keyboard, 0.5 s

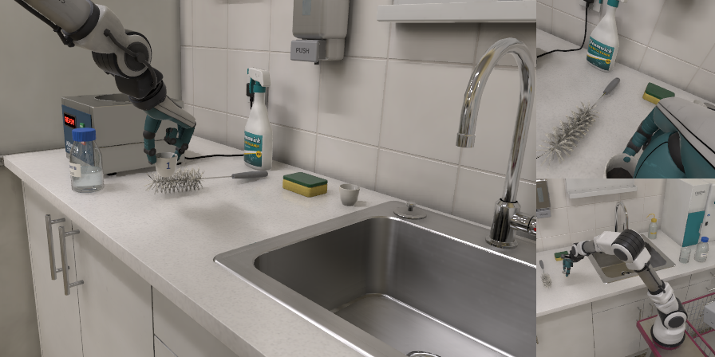R -192 227 925, -18 97 19, 75 1 66, 23, tips 15 19 124, 15 71 125, 6 45 63, -10 42 56. Camera 350, 1 28 96, 100 -3 0

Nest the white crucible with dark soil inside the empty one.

> d116 f2 w25 e4 x15
